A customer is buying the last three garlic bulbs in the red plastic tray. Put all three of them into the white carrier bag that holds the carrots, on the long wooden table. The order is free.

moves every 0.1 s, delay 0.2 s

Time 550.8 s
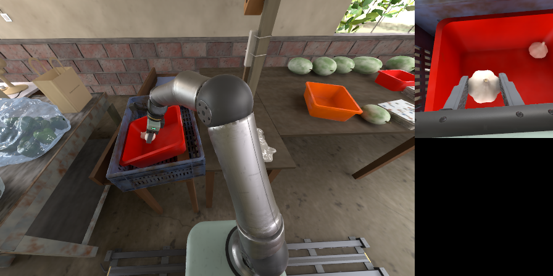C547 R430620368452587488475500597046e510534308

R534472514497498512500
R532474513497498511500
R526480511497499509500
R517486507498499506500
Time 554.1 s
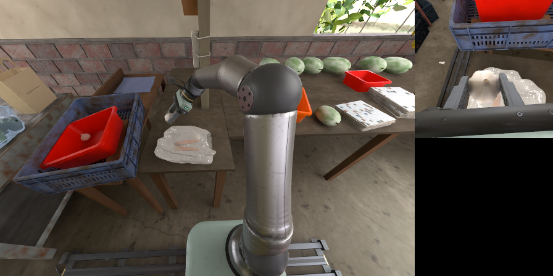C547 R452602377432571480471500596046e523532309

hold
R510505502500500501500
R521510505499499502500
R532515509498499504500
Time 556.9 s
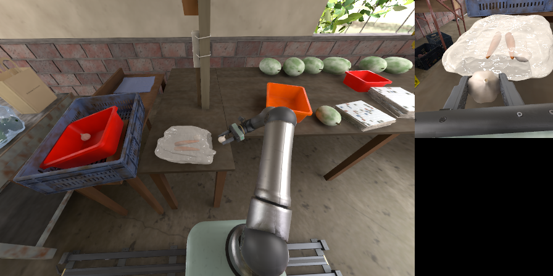C547 R515659395411531467466500594046e559579348

R471508493500499500500
R474510493500499500500
R478511493
R480509492500499500500
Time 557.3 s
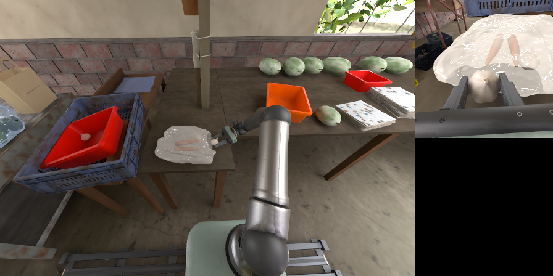C547 R501663391411531465464500593046e555579349

R481506491
R480504489500498500500
R481501487500497500500
R481498485500495500500
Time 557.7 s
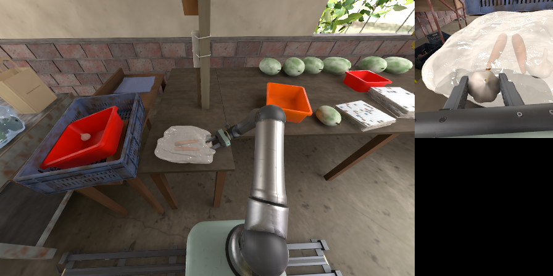C547 R494666387412531464462500592046e551579350

R482497484500494500500
R483497484500494500500
R483498485500495500500
R484499485500495500500
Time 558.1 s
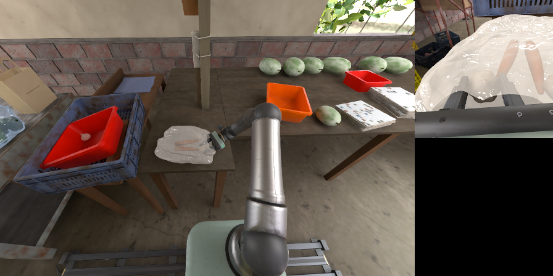C547 R486665380415531457455500589046e546576350

R486499487500496500511
R492500493500497500500
R498500498
hold
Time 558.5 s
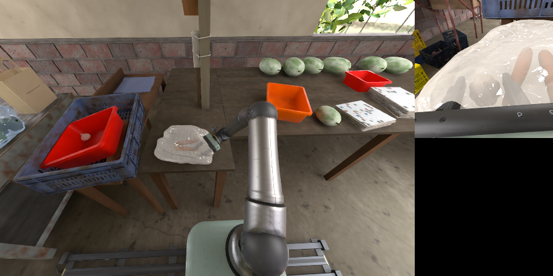C547 R480665375418531452449500586057e543575350

hold
hold
hold
R509500509500503500500
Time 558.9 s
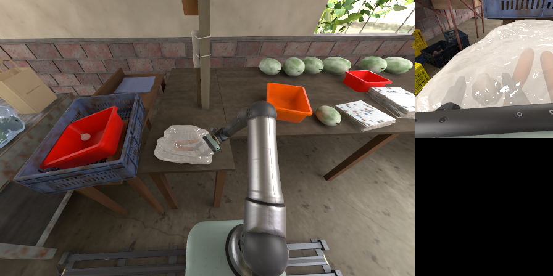C547 R480665375418531451449500586057e543575350

R519499518500506500500
R525499522500508500500
R527499524500509500500
R532498524500507500500
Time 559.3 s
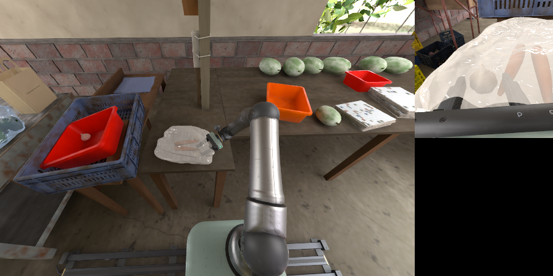C547 R487664381415531458456500590057e547576350

R536495522500505500500
R540489520
R542483518501501499500
R532470513502500496500
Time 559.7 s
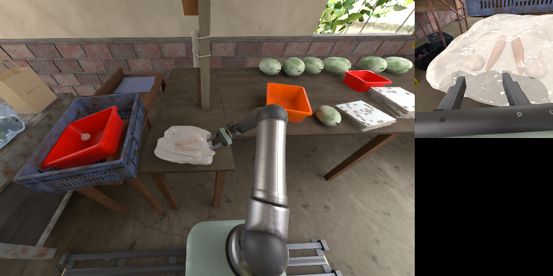C547 R503661391412531465463500593057e555578349

R518457506503500493500
R504450501503500492500
R496450498503500492500
R487452495503501490500
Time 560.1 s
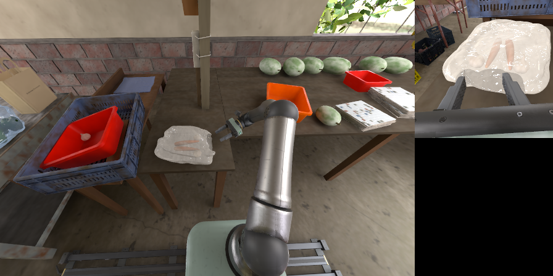C547 R512644395415540467464500593057e555566343

R480455492504502488500
R475457490504502488500
R474458489504503489500
R474458489504503489500
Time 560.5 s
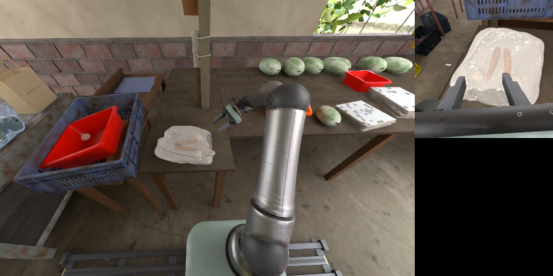C547 R503621391423558473467500594057e546547329

R475460490503502489500
R480469492503502492500
R487478494502501495500
R494488497501500497500
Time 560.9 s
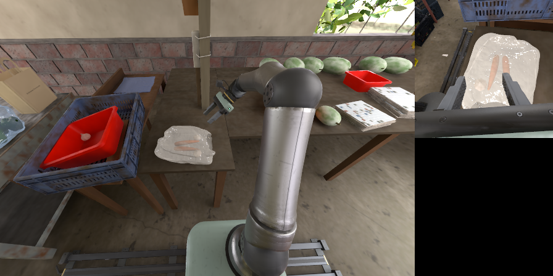C547 R493606387431570479470500595057e537535315

R497497500500500499500
hold
hold
B500501500
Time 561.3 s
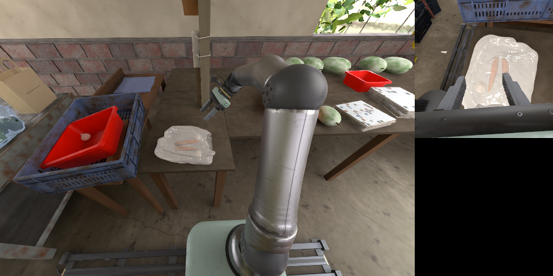C547 R492604386433571479470500595057e536534313

B500504500
B500510500
R500500500 B500516500
B500523500
B500529500
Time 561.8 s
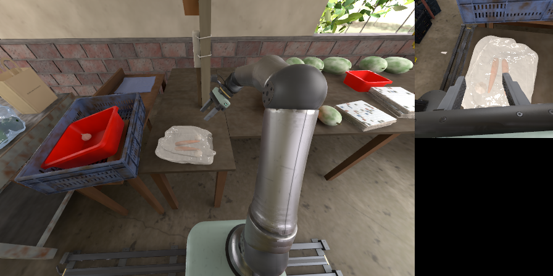C547 R492604387433571479470500595057e536534313

B500536500
B500542500
B500547500
B500551500
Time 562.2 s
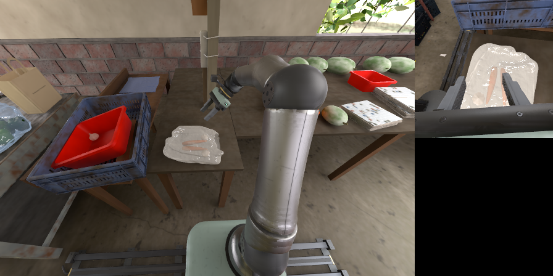C547 R492604387433571479470500595057e536534313

B500555499
B500559499
B500563500
B500566500
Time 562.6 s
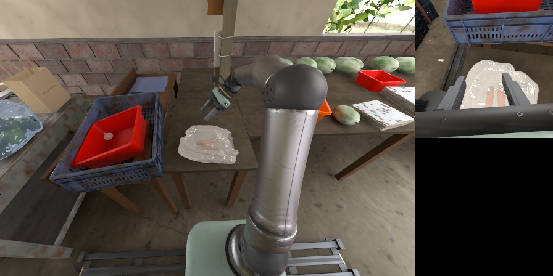C547 R492604387433571479470500595057e533534313

B500567500
B500569500
B500571500
B500571500
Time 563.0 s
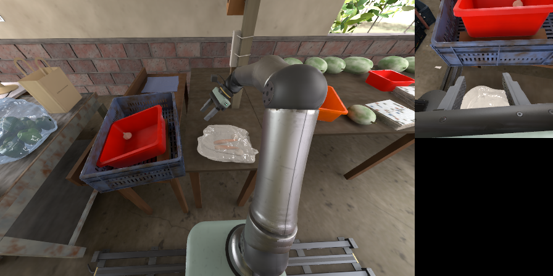C547 R492604387433571479470500595057e536534313

B500570500
B500569499
B500567499
B500565500
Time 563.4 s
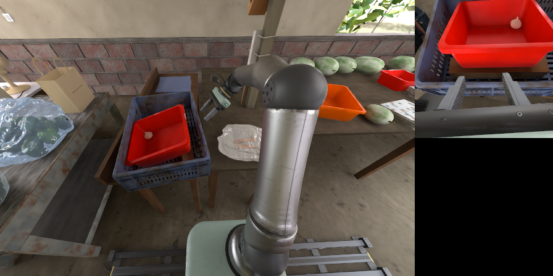C547 R492604387433571479470500595057e532534313

B500562500
B500559500
B500555500
B500550500
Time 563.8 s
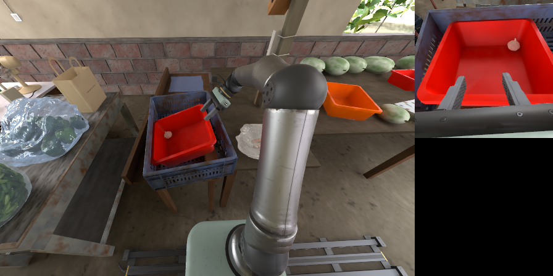C547 R492604387433571479470500595057e533534313

B500545500
B500540500
B500534500
B500528499
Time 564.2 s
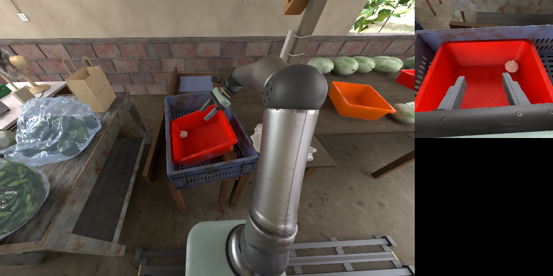C547 R492604387433571479470500595057e534534313

B500522499
B500515500
B500508501
hold
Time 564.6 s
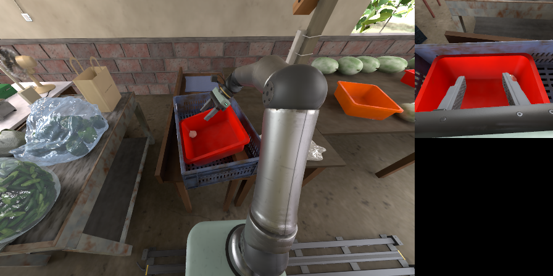C547 R492604387433571479470500595057e536534313

hold
R500506503501501496540
R499514507502501492540
R497520511503502488540
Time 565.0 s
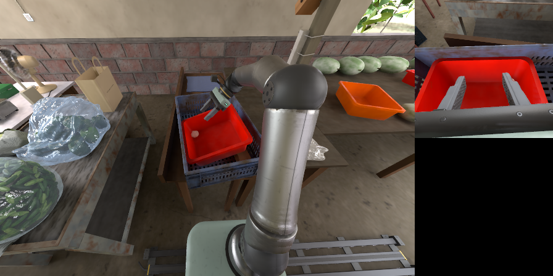C547 R492604387433571479471500596057e536534313

R497525513504503485500
R497526513505503484500
R497526513504503484500
R496527511504503485500
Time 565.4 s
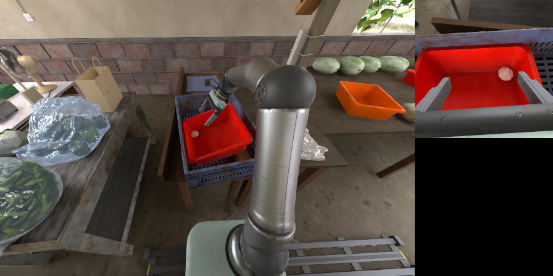C547 R491615392450586486474501597106e531535316

R495530509504502487500
R491536504503501492500
R488541501
R489534499
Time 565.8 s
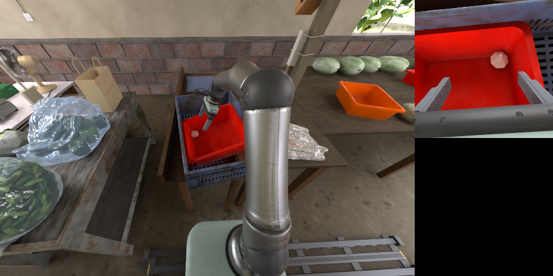C547 R489627396466594492477500597106e524538319

R492523498
R496512498
R498504500
hold
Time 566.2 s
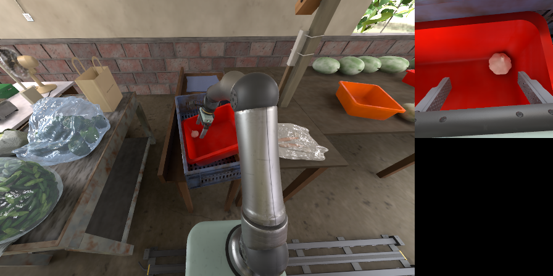C547 R484640396467594492477500597106e522541323

hold
R496505499
R492510498
R491513498500499500500
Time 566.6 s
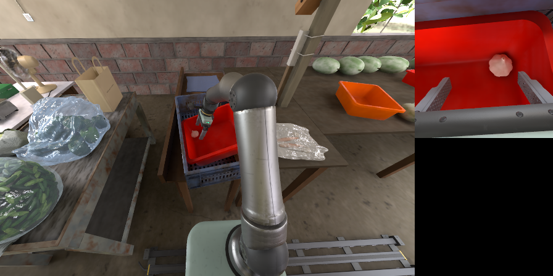C547 R483641395467594493477500597106e521542323

R494513498
R496514499
R496512499
R497507499
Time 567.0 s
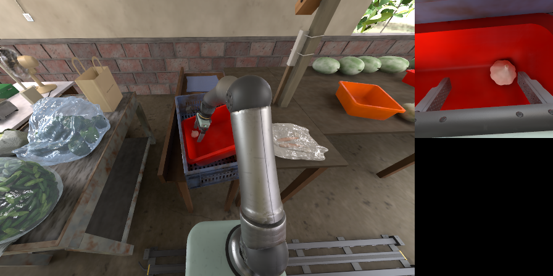C547 R480648395467594492477500597106e520544325

hold
hold
R500500500500500500460
R500499500500500500460
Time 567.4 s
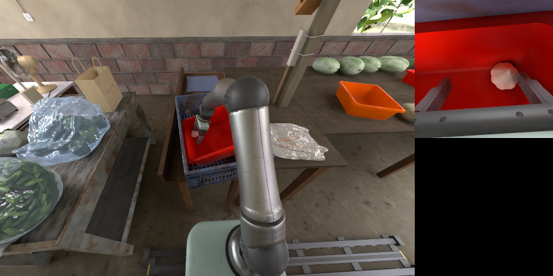C547 R480649394467594492477500597106e519544326

R500500500500500500460
R500500500500500500460
R500500500500500500462
hold
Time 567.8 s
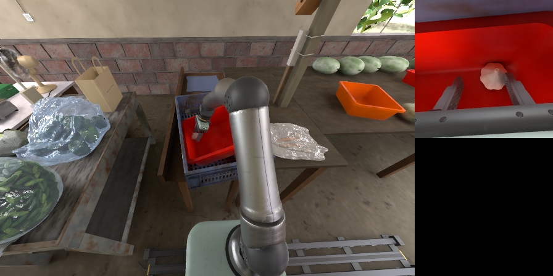C547 R480649394467594492477500597036e519544326

R500500500500500500530
hold
hold
hold
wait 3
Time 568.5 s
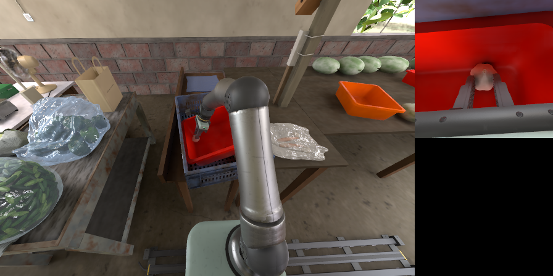C547 R480649394467594492477500597058e519544326

hold
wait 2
R499504499500501500500
R498508497
R497511497
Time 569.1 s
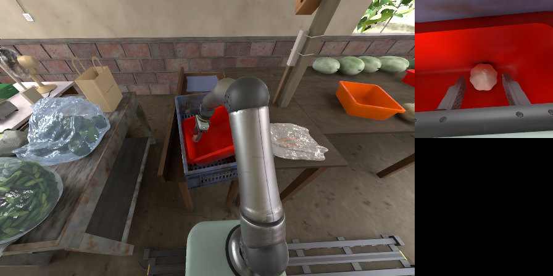C547 R480650394467594492477500597058e519544326

R497511498
R497511499
R497509499
R497506499
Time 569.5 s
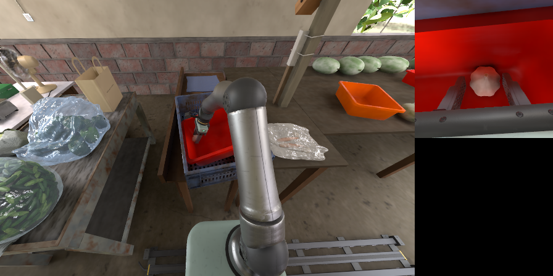C547 R478655393467594492478500597058e519546328

R499502500
hold
R500500500500500500460
R500500500500500500460
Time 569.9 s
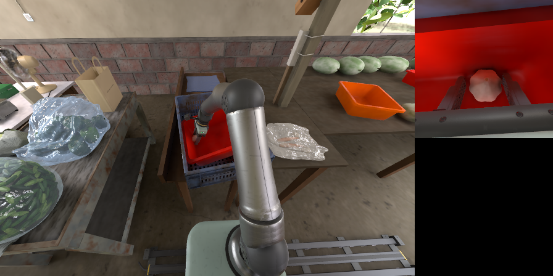C547 R478656393467594492477500597058e518547328

R500500500500500500460
R500500500500500500490
R500500500500500500490
R500500500500500500490
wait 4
R505487501
R510473502
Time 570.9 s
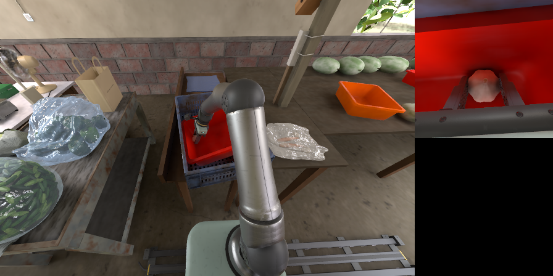C547 R478656393467594492477500597046e518547328

R515460503
R518454504
R524452504499501502500
R529455503498501505500
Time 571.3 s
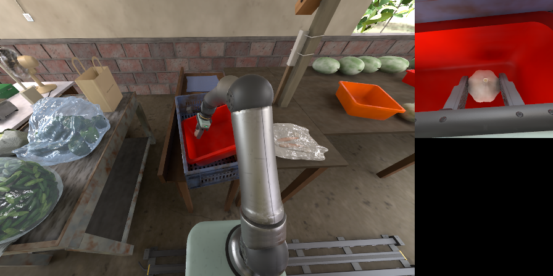C547 R484640395467594493477500597046e522541322

R534460503498501510500
R537464502497501514500
R539466502497501515500
R540466502497501514500
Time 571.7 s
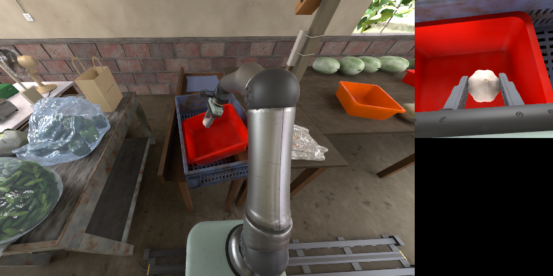C547 R499621396454588491479500598046e532536318

R540467501497501514500
R539469502497501514500
R531475502497501511500
R521482501498501507500
